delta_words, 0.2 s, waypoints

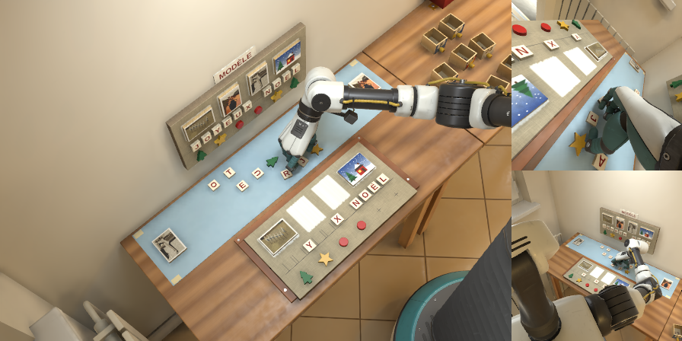R 13 1284 720, 2 100 3, -62 4 -78, 25, tips 17 19 107, 16 75 108, 7 44 74, -9 40 66, -21 39 59. Base. Camera 1298, -7 88 47, 100 8 0

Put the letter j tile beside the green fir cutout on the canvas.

R down 13 near 1t500500500i500500500m500500500r500500500l500500500 B500500500
